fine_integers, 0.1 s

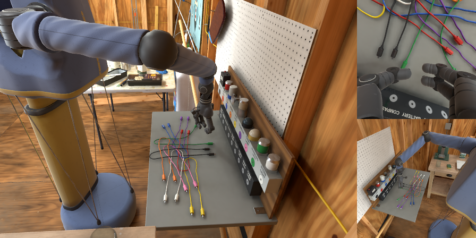R 750 86 87, 3 5 -100, -65 76 2, 21, tips 0 -22 158, 15 21 160, -15 21 160. Base. Camera 874 -969 837, -21 81 -54, 97 26 1
75020,8603,8704,-10805,28982,613,2055,0,-2224,15842,1517,2084,16005,-1517,2078,16001,0,0,0

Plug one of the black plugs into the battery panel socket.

77250,4288,7075,-6806,30220,508,2142,0,-2216,15840,1517,2135,16000,-1517,2129,15997,-4,-2,-4
